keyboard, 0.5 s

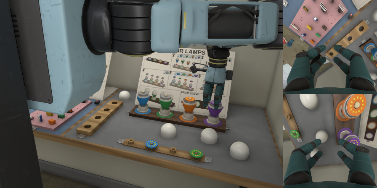R 259 334 756, 1 100 1, 44 -1 90, 41, tips 19 -29 130, 19 28 131, -19 29 131, -19 -28 131. L -260 267 868, 0 100 1, 91 0 42, 19, tips 19 18 131, 19 -18 131, -19 -18 131, -19 18 131. Base. Camera 469, 0 38 93, 100 -1 0

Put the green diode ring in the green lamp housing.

R> a55 f26 s99 q5 L> x1
